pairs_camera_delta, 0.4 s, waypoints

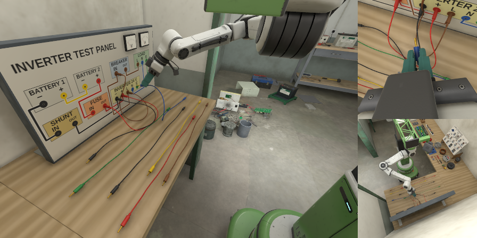R -160 -171 766, -60 68 42, -7 -57 82, 10. Base. Camera 518, 5 -82 -57

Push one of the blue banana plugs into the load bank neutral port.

position x=-1 y=-107 z=+109 rotation rx=-0.6 ry=+16.0 rz=+11.3 grip=-10 | base forward=+0 left=+0 turn_left=+0.0
